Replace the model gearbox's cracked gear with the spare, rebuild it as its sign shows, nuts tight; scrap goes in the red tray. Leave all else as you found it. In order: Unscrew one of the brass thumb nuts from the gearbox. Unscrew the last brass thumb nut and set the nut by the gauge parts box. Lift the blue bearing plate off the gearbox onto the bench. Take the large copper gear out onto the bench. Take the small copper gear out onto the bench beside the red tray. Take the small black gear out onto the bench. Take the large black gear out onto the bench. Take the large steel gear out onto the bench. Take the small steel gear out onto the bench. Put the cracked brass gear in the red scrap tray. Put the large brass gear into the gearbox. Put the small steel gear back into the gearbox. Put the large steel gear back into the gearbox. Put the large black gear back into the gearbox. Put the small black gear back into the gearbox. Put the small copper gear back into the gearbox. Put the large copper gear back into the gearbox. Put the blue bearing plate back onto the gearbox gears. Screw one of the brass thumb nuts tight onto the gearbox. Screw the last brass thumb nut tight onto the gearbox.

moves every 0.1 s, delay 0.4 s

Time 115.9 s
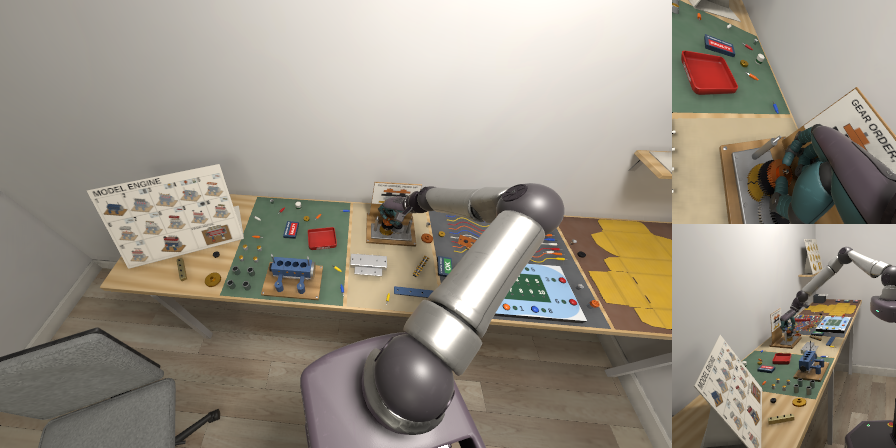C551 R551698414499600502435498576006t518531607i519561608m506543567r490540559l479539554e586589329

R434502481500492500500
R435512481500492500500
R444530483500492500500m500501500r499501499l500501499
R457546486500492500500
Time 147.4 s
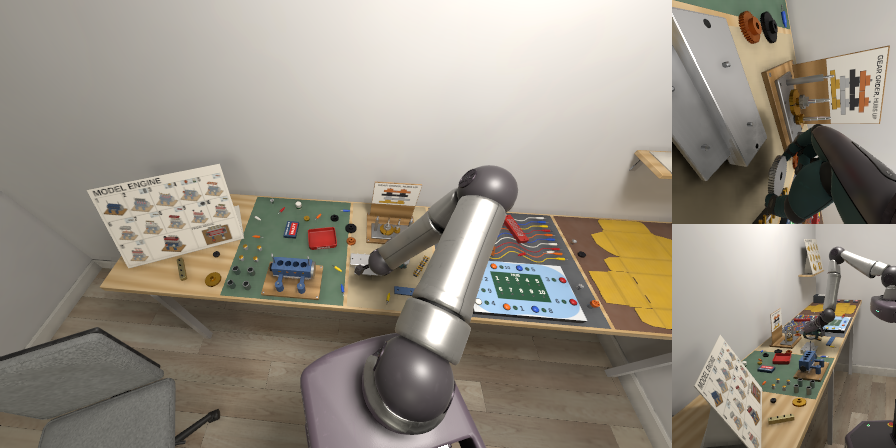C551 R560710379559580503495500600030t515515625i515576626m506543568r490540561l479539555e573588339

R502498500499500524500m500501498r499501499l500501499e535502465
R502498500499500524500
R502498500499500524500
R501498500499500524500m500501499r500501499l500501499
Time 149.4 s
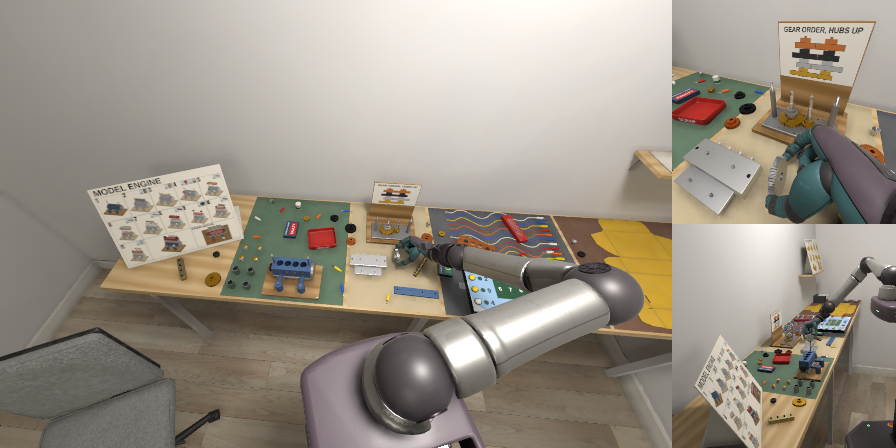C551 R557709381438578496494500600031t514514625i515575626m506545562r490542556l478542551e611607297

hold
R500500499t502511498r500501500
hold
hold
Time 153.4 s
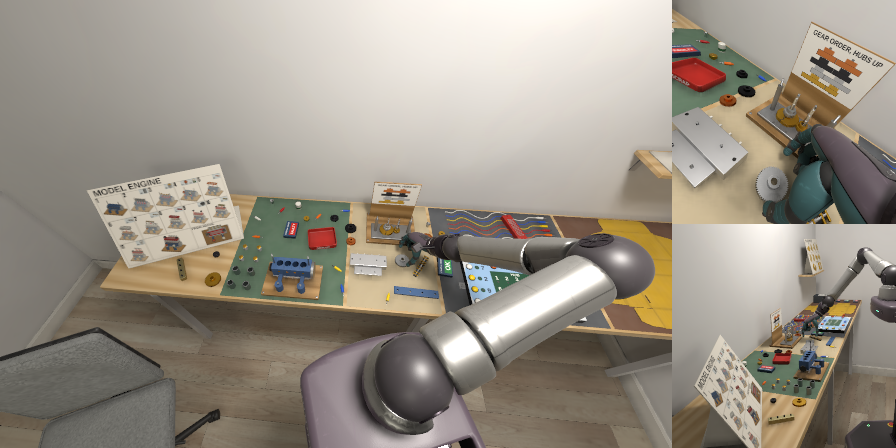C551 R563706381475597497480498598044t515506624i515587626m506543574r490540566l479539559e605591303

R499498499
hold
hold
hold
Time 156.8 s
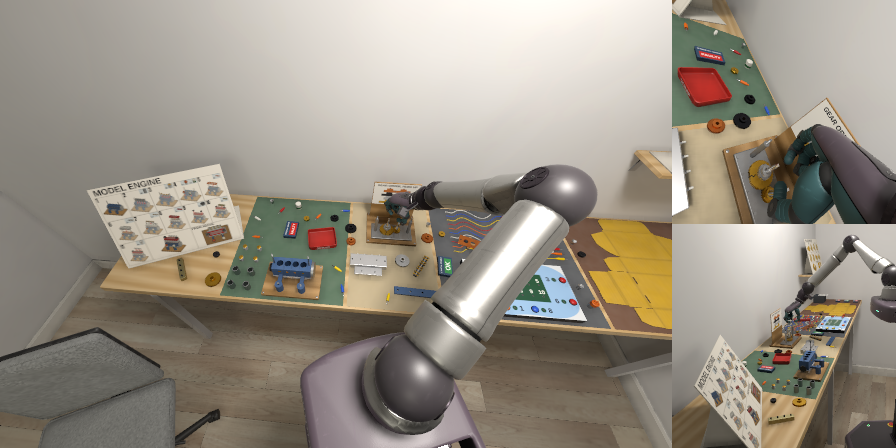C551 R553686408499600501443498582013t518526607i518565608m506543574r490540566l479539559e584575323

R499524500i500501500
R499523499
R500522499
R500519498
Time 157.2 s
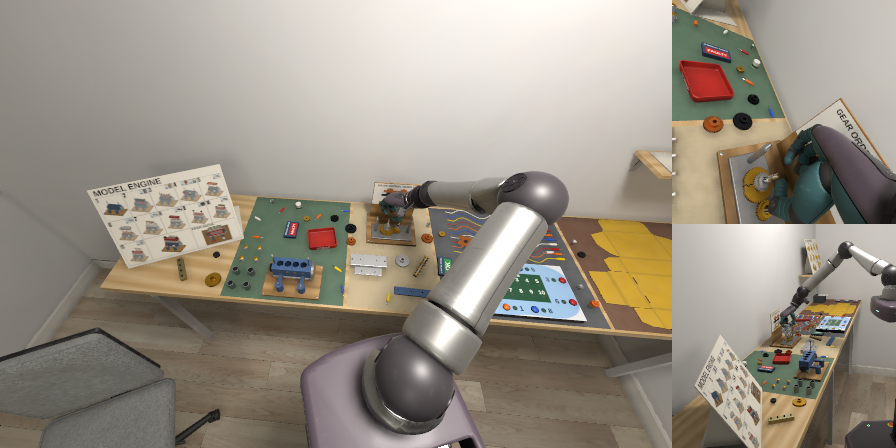C551 R551694413499600502436498577011t517528606i518564608m506544574r490540566l479539559e583584329

R500516499
R500513499
R499512499
R499509499
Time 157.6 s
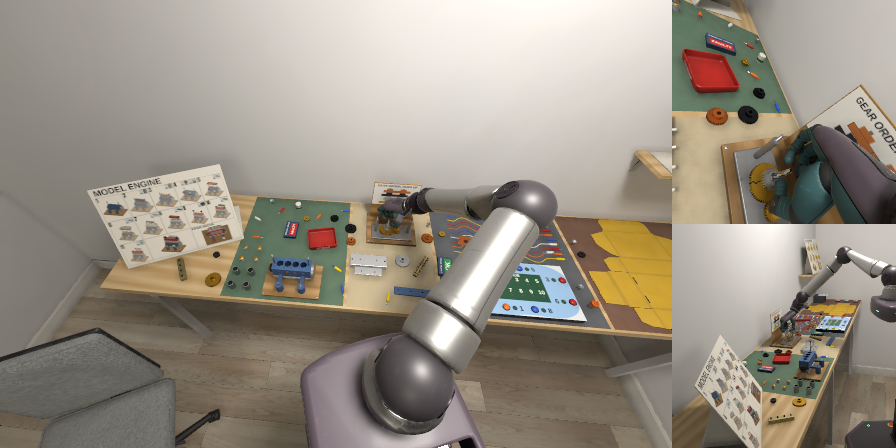C551 R551702414499600501435498576011t517529606i518565608m506543574r490540566l478539560e584590331

R499506499
hold
R499501499501501500500t500505500i500495500
hold
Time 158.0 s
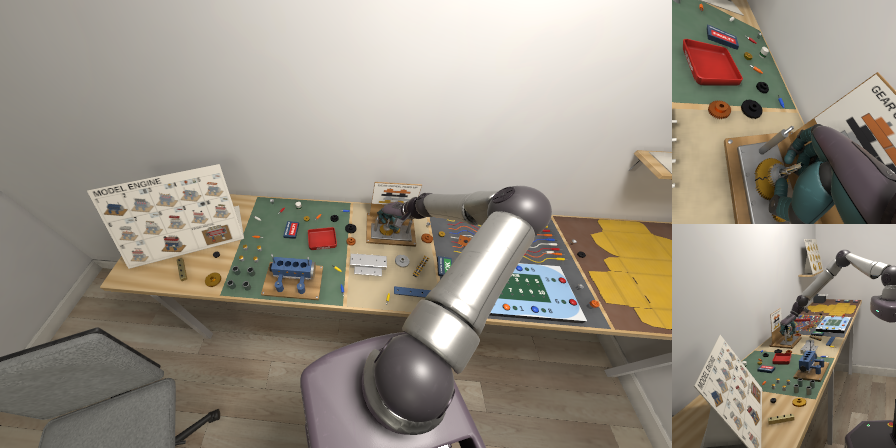C551 R551707414499600501435498576011t517529606i518565608m506543574r490540566l478539560e585595332

R499500499500500500500t500501500i500499500
Rt501502498i501497498m500500499r500500499l500500499
Rt501503498m500500497r500500497l501501498
Rt501505499i501495498l501500497
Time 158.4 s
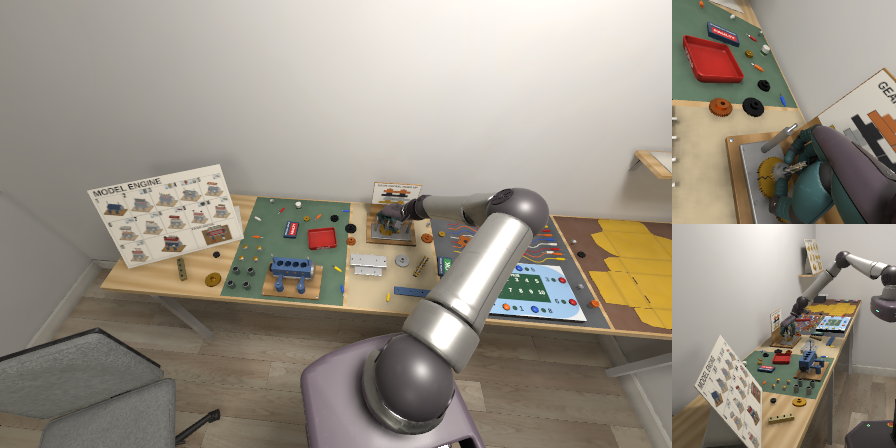C551 R551708414499600502435498576009t517530606i518564608m506543574r490540566l478539560e585596332

Rm500500497r500500497l501500497
Rt500505499m500500497r500500497
R499500499t500505498i500496498m500500497r500500497l500500498
R499498499t501506498i501495498m500500497r500500497l500501498
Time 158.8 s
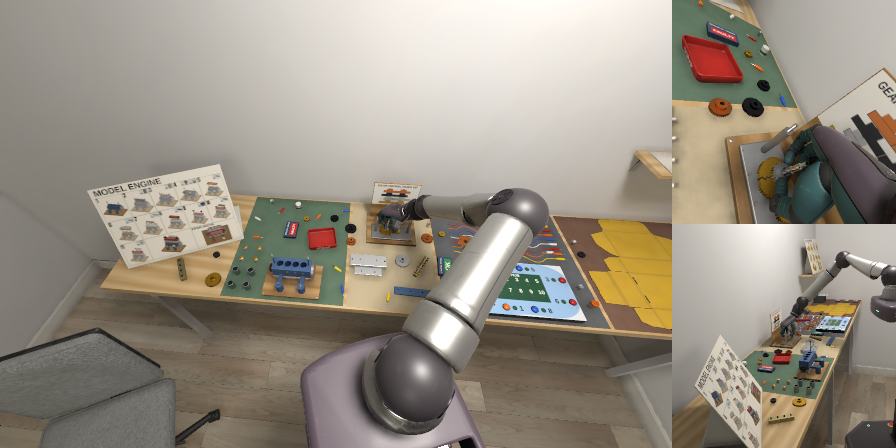C551 R551708414499600502435498576009t518530606i518564607m506543573r490540565l479539559e585596332

R499495499t501507498i501494498m500500497l500501498
R499488499t501507497m500500497r499501498l500501498
R499479499t501509496i501493497m500500497r499501498l500501498
R499470499m500501498r500501498l500501498
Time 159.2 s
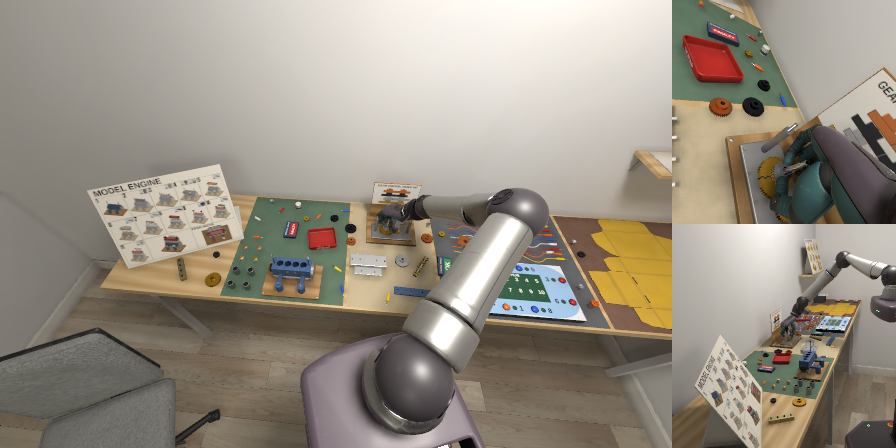C551 R551708414499600501435498576007t517531606i518562607m506543569r491540561l479539556e585596332

R499463499
R499459497m500501498r500501498l500501499
R497456492
R493461480
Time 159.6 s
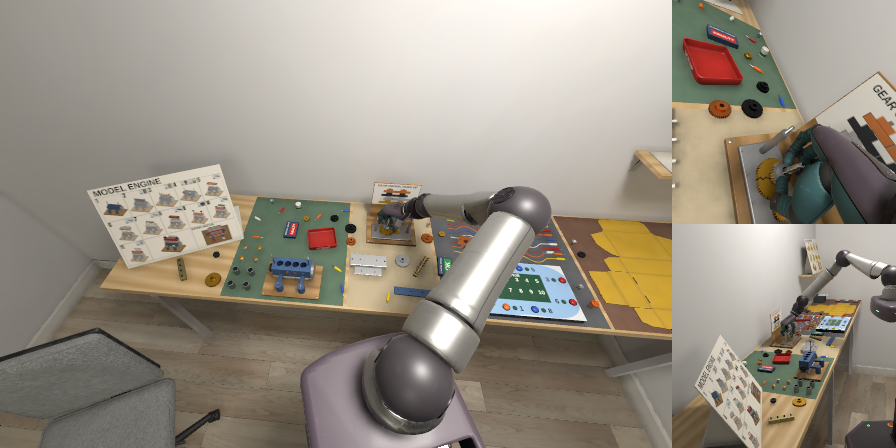C551 R551706414499600501435498576006t518531606i518562608m506544565r490541559l478541553e585594331

R486473463
R481486448
R477494439
R476498435
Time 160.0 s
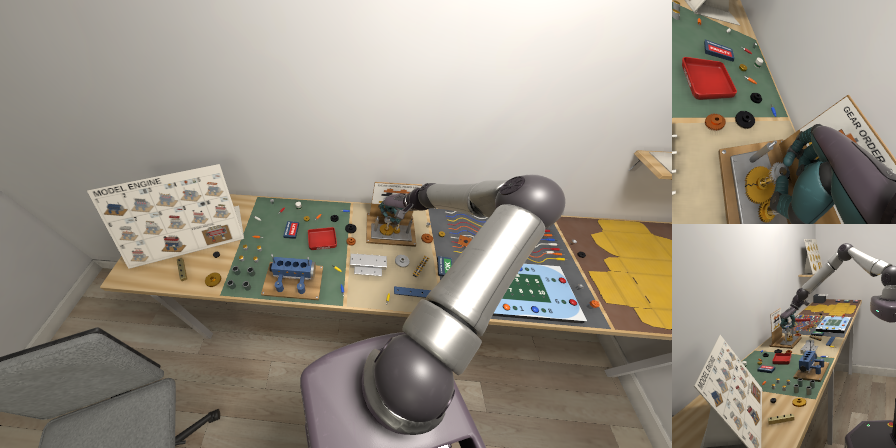C551 R550694413499600502435498576006t518532606i518562608m506545563r490542556l478542551e583584329

R475499434
R475499434
R475499435
R475500435
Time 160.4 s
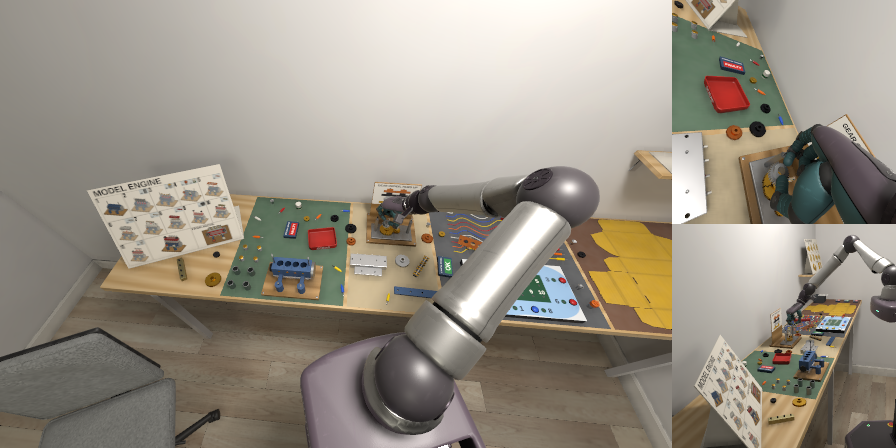C551 R545687400499600502435498576006t518532606i518562608m506545563r490542556l478542551e585574320

R475502435
R476510437
R478521442
R482536451e527542501
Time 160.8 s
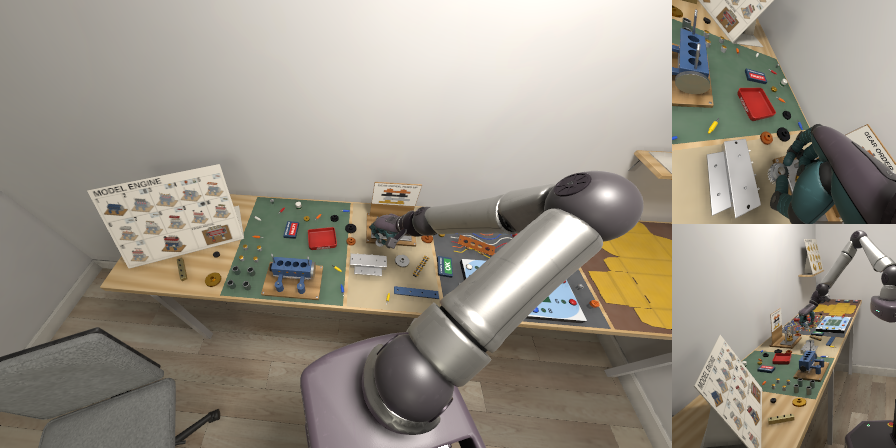C551 R537687379499600502435498576006t518532606i518562608m506545563r490542556l478542551e589568311

R486549463t500506498r500501499e530560509
R491555475t500503499i501496498l500500499e526570513
R494556485m500500501r500501500l501500500e521568513
R497550492t500504498r500500501e514559511
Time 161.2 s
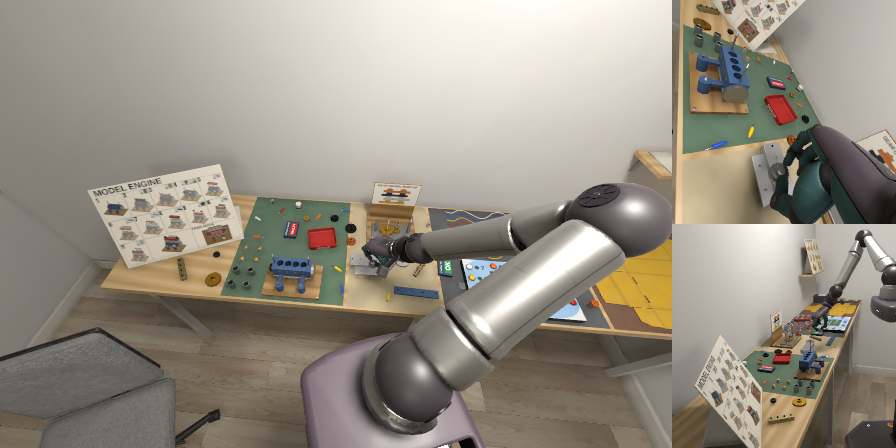C551 R530690360499600502435498576006t518532606i518562608m506545563r490542556l478542551e593569306

R498541496t500505498i501495498e509547508
R499530498t500506497i501494497e505534505
R499519499t500505498i500495498m500500499r499501499e503521503
R500510499t500502499i500498499e501510502
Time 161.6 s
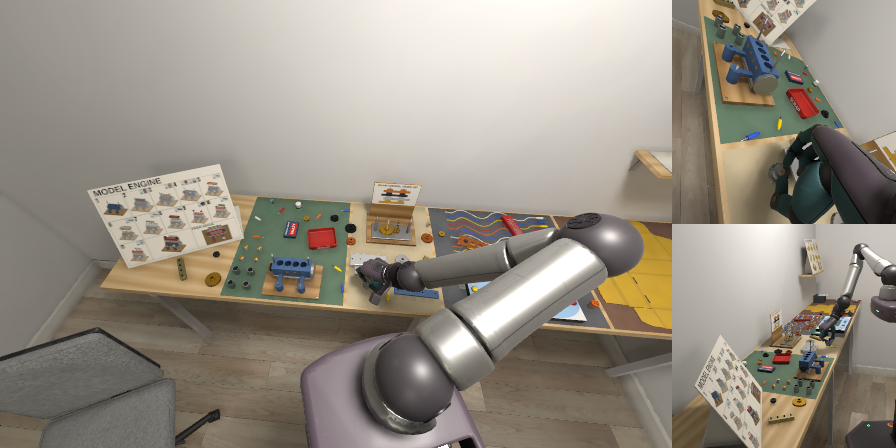C551 R526706350498600502435498576006t517532607i518561608m506545563r490543556l478542551e602589309

R500504499t501500500i500500501m500500501r500499500
R500503499t500498501i500502501m500500501r501499500
Rt500495502i500504501
Rt500494501i500506500m500499502r500499502l500499501
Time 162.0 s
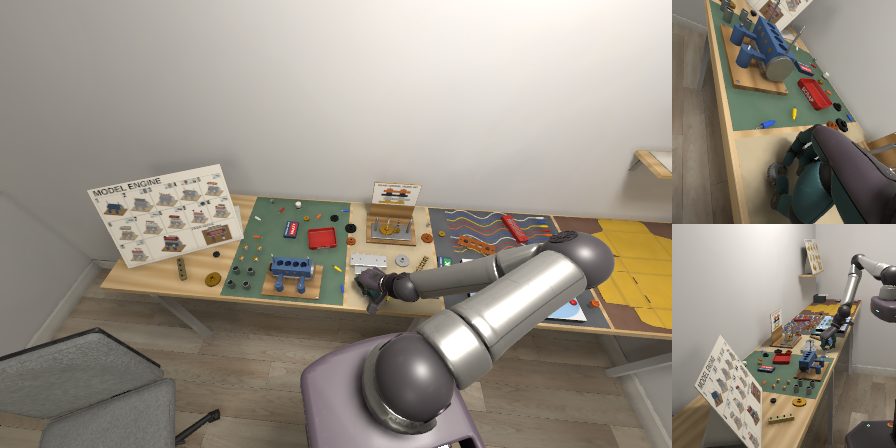C551 R526717349498600502435498576006t517532606i518561607m506545563r490543556l479542551e604602311

Ri499505500m500499505r500497503l500498504
Rt500498499i499502500m500500506r500499506l500499503
Rm500500506r500500504l500499506
R500497500m500500505r500499503
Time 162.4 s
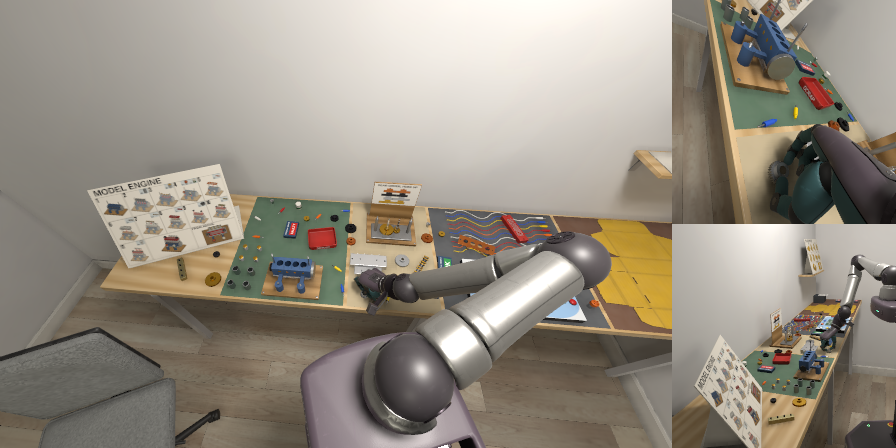C551 R526718349499600501435498576010t517530607i518564608m506545564r491542556l479542551e604603311

R500489500r499500502
R500478500m500500502r500500502
R500463501r500500502l501500501
R501451504m500500501r500500502
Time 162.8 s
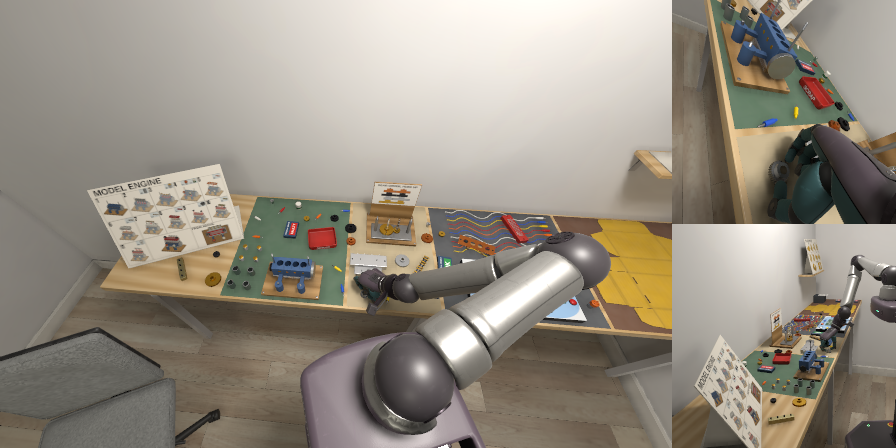C551 R526718349499600501435498576015t517526606i517568608m506544570r491540562l478540556e604603311

R504443511
R507442519
R512450532
R516461544
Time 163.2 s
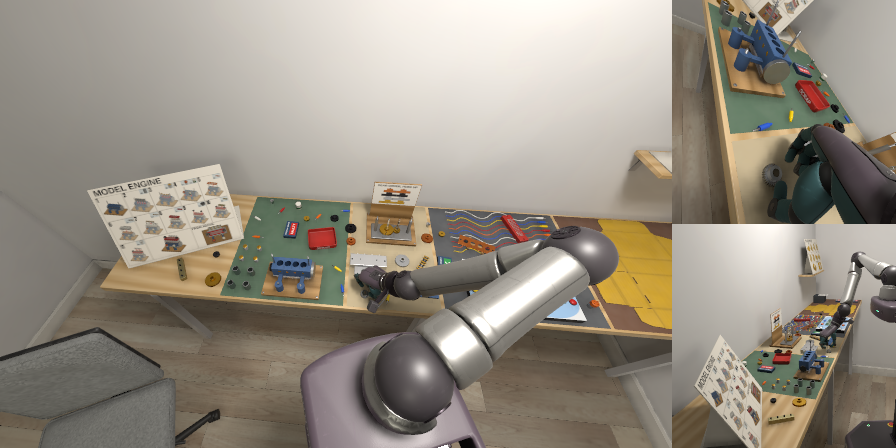C551 R526713349499600502435498576015t517526606i517568608m506544574r490540564l478540559e603596311

R520475554
R523487560
R524494562
R524498563
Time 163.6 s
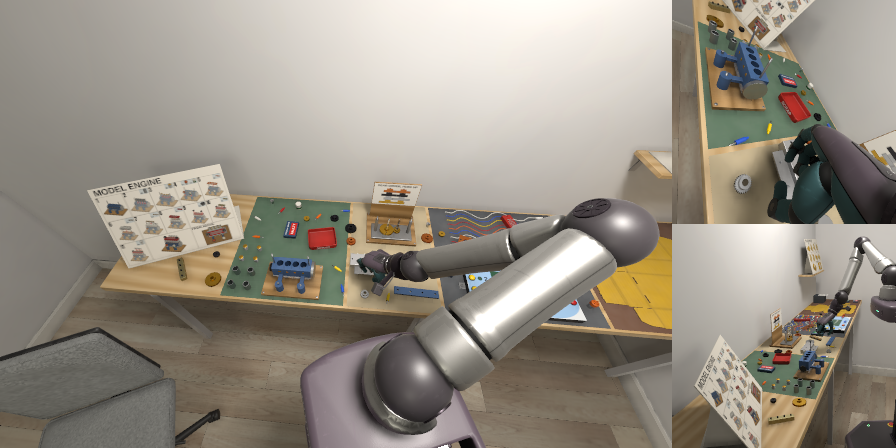C551 R528695355499600502435498576015t517526606i517568608m506544574r490540565l479540560e596575307

R524499563
R524499563
R524499563501500500500e487516529
R524500562
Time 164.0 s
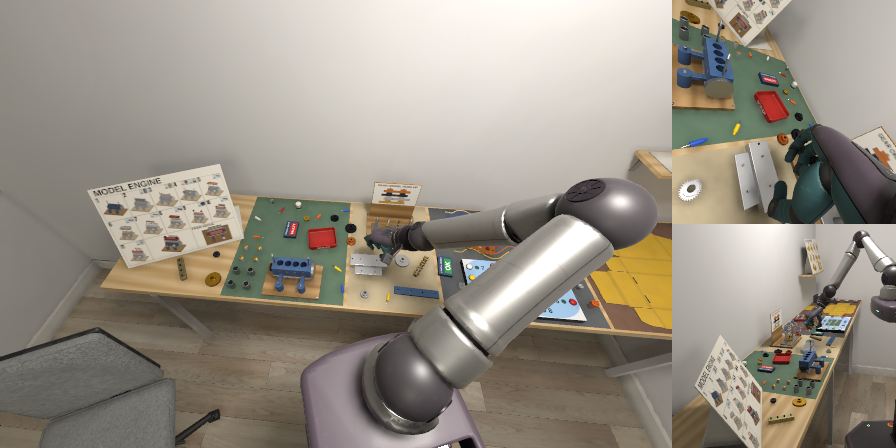C551 R535689373499600501435498576015t517526606i517568608m506544574r490540565l479540560e590569310

R523504559
R521510553
R514521538
R508532521
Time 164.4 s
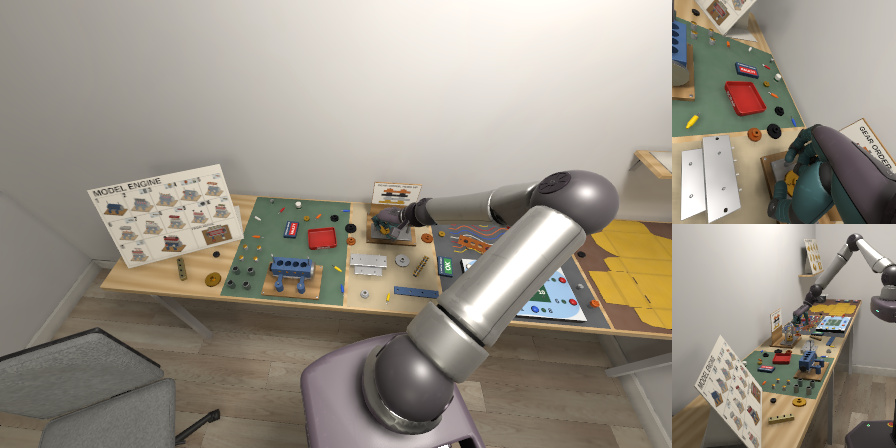C551 R543689394498600501435498576015t517526606i517568608m506544574r490540565l479540560e587573318

R503538508
R501540501
R500537499
R499532499
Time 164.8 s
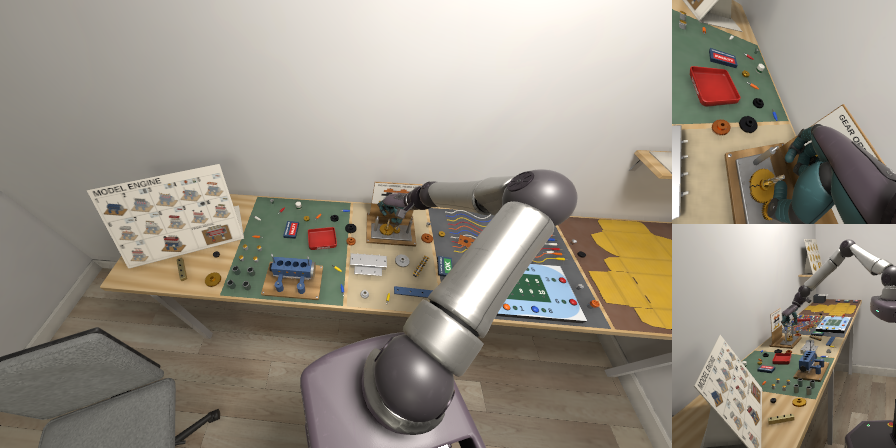C551 R550692411498600501435498576015t517526606i517568608m506544574r490540565l479540560e583582327

R499524499
R499517499
R499511499
R499507499t500505500i500495500
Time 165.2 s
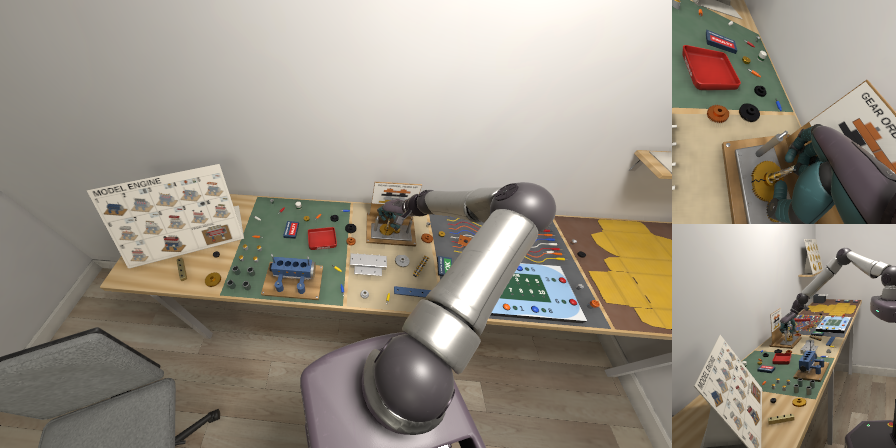C551 R551704414498600502435498576015t517526606i517568608m506544574r490540565l479540560e585593331

hold
R499501499500501500500i501495500
Rt500497500i501495500
R499501498500500500500t500497500i501495500
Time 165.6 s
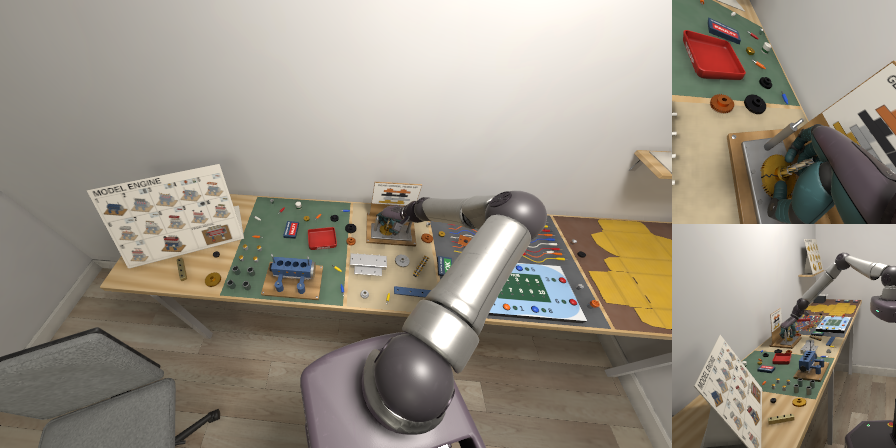C551 R551711414498600502435498576015t517526606i517568608m506544574r490540565l479540560e586598332

Ri500495500
Rt500503500i500498499m500500499
Rt501508498i501495497m500500497r500501498l500500497
Rt501511496i502492495r500500497
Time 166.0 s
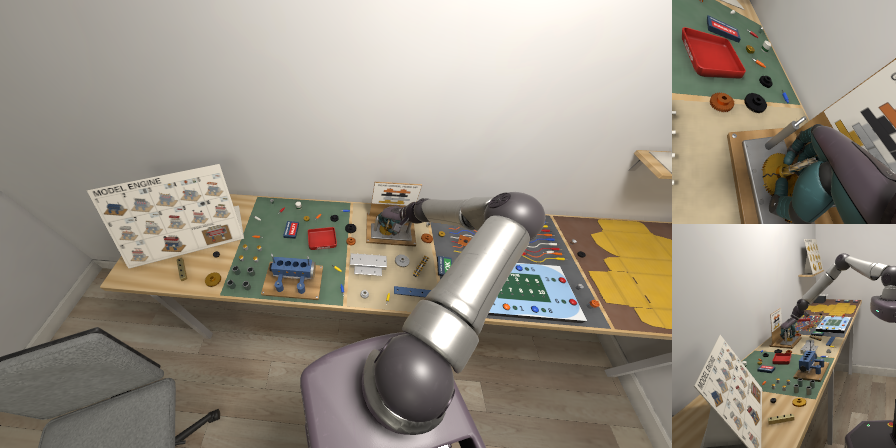C551 R551712414498600502436497577009t517529606i518562608m506544574r490540565l479540560e586599333

Ri502491495m500500497r500500497
Rt501510496i502488494m500500497r500500497l501500498
R499499499m500500497r500500497l501501498
R499496499m500500497r500500497l501501498
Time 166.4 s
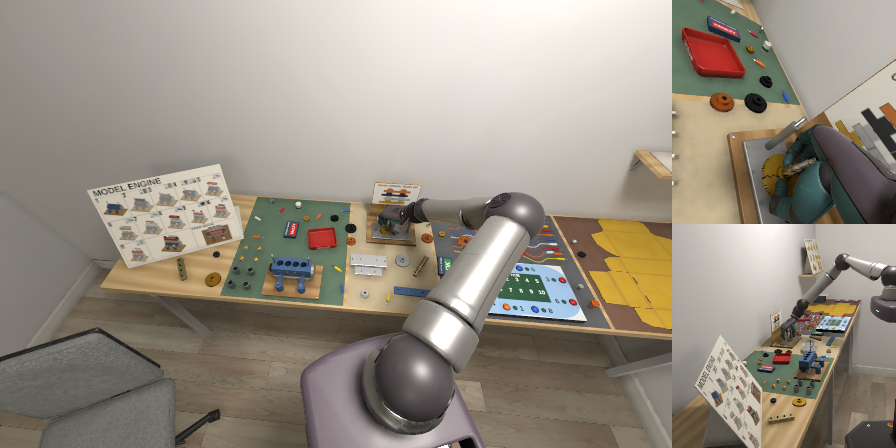C551 R551712414498600502435497576008t517529606i518560607m506544573r490540565l479540559e586599333

R499489499m500500497r500500497l500500498
R499479498
R499468498m500500497r500501498l500500498
R499461498
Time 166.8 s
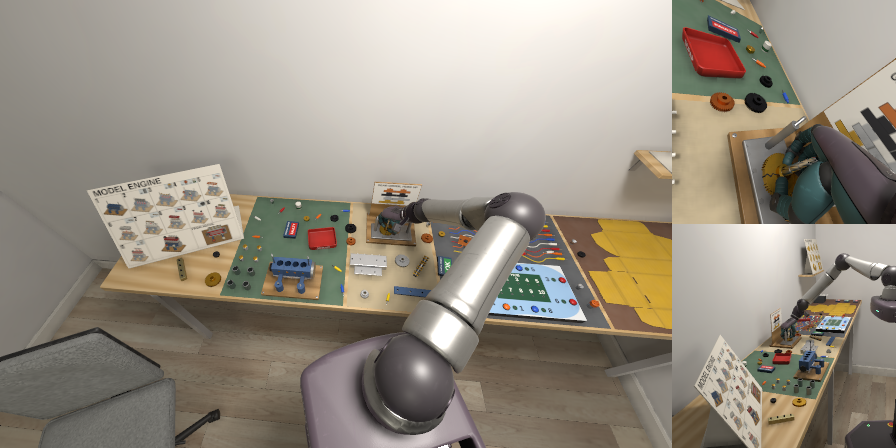C551 R551712414498600502435497576007t517531606i519561608m506544569r490540561l479540555e586599333

R499457499
R499454499m500501498r499501499l500501499
R491457498500498500500
R476463497500496500500
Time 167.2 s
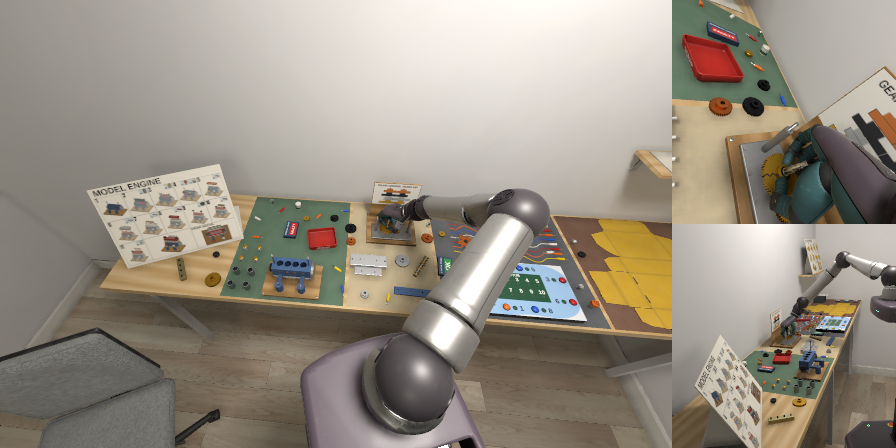C551 R551707414498600502435497576006t518531607i519561608m506544566r491540558l479540553e585595331

R457473495500493500500r500501499l500501499
R442484493500492500500
R434492492500491500500
R431497492500491500500
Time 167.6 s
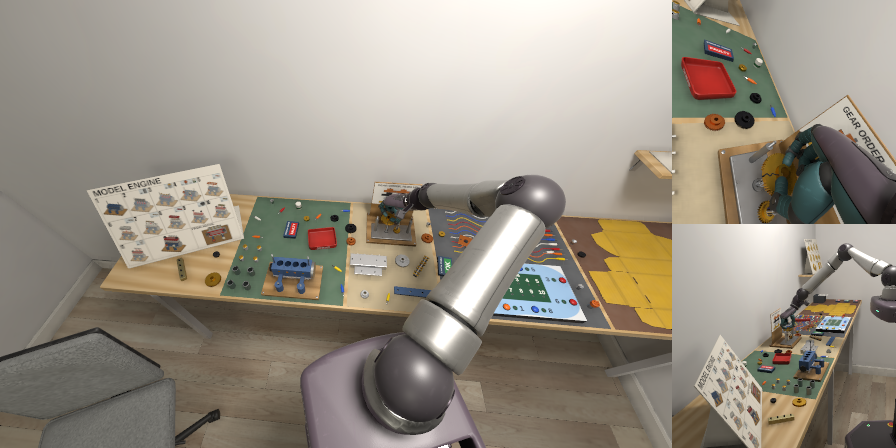C551 R550693414498600502435497576007t518531607i519561608m506545563r490542557l478541552e583584329

R430498491500492500500
R429499491500492500500
R429500491500492500500
R429502491500491500500
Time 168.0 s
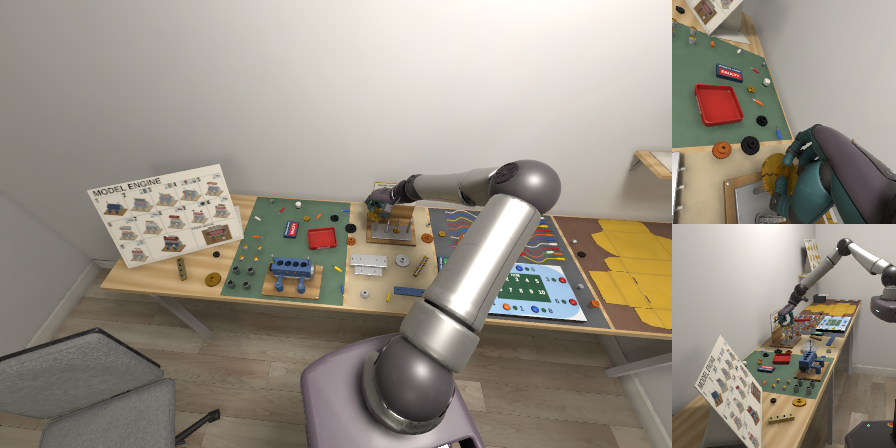C551 R535687412498600502429497571007t518531607i519561608m506545563r490542556l478542551e577578331

R433510492500491500500
R439524493500491500500
R452538494500492500500
R466548495500492501500
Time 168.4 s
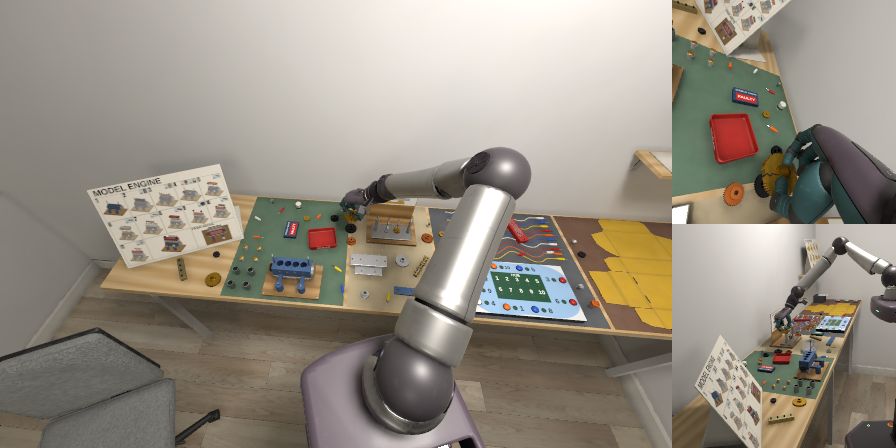C551 R512687410498600502423498564007t518531607i519561608m506545563r490542556l478542551e566576337

R480549496501493501500
R490544497501495501500
R495532498500496500500
hold
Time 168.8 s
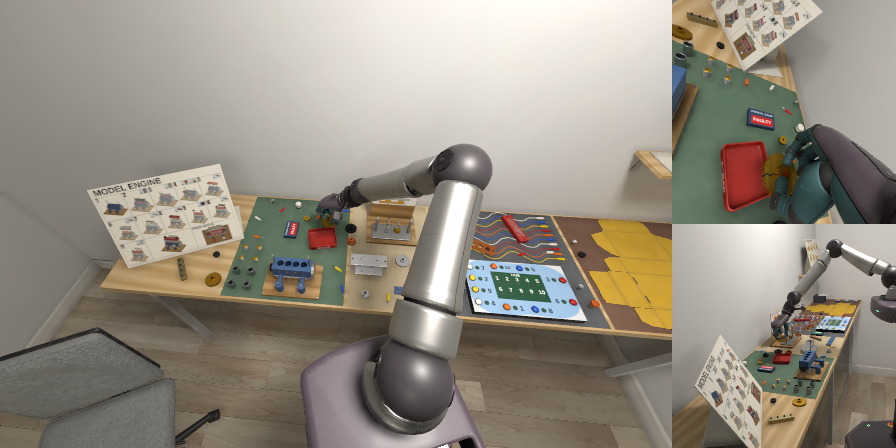C551 R492693408498600501417498556007t518531607i519561608m506545563r490542556l478542551e556581344

R500507499500499500500
hold
hold
hold
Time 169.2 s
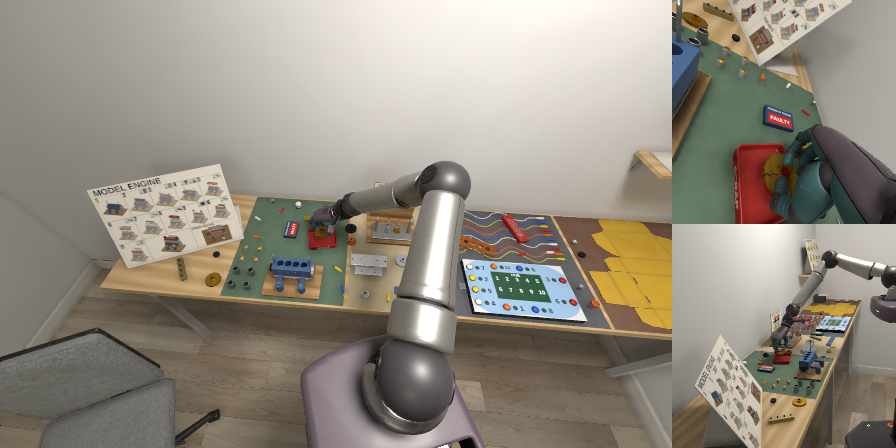C551 R487708407498600501413497550007t518531607i519561608m506545563r490542556l478542551e554594349

hold
hold
hold
R501499500
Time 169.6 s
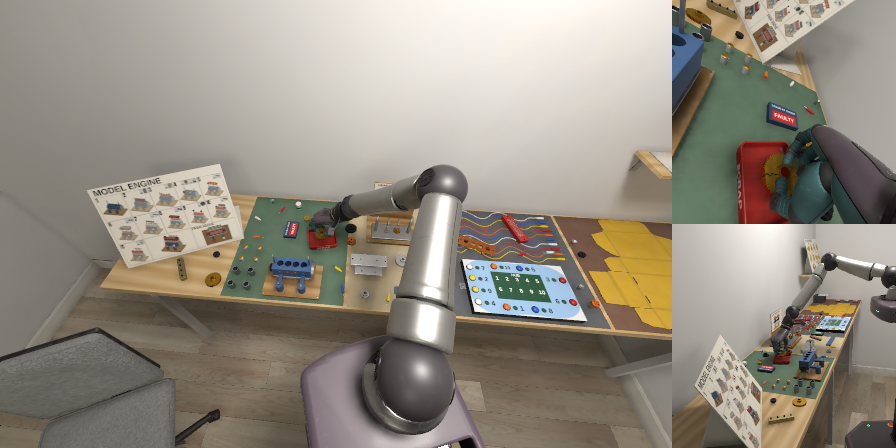C551 R487710407498600501413498549007t518531607i519561608m506545563r490542556l478542551e554596350

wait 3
R501506498
R501513497
R501518497
R500517498
R500514498
